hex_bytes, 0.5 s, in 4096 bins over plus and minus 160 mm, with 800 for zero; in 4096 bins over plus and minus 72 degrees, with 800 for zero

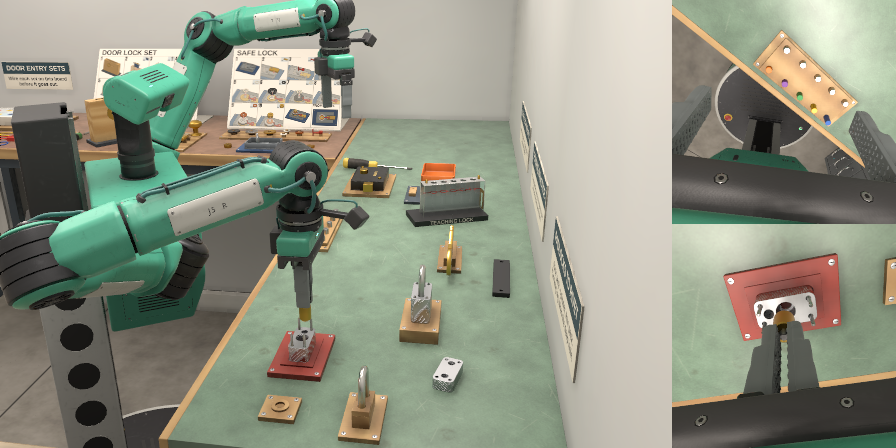R -62 507 955, 0 100 -1, -18 -1 -98, 7. L -7 344 1559, 0 100 0, 36 0 -93, 110. Base. Camera 615, -1 37 93, 100 2 0

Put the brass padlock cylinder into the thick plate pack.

7BA80688E800800800FFF800800800800800800000800800800
